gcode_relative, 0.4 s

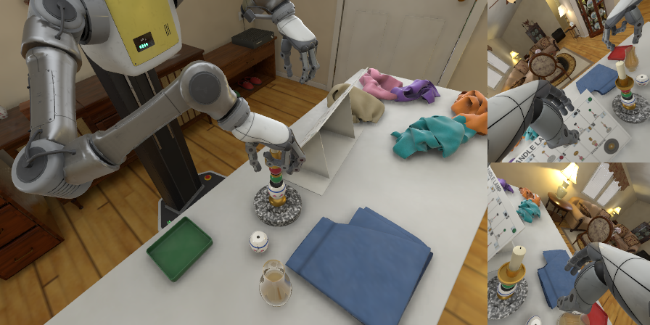R 663 -228 1094, 0 0 -100, 92 39 0, 54, tips 13 16 134, 26 86 135, 7 86 135, -11 43 71. L 586 83 1144, 0 0 -100, -96 29 0, 38, tips 14 -24 134, 26 -77 135, 7 -78 135, -11 -44 71. Camera 848 -564 1492, -44 56 -70, 85 51 -12

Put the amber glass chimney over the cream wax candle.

T1 G91 G1 X35.2 Y-77.2 Z-48.2 A0.1 B0.4 C0.1 S55.8
T2 G91 G1 X0.0 Y-0.1 Z0.0 A0.0 B0.0 C0.0 S38.5
